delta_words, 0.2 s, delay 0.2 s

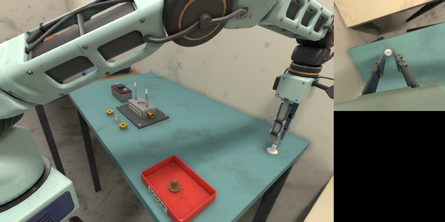R 338 301 436, -1 100 0, -79 -1 -61, 32. Base. Camera 1220, 1 47 88, 100 -3 0

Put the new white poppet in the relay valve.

R right 4 down 2 away 1 tipright 1 B500500500
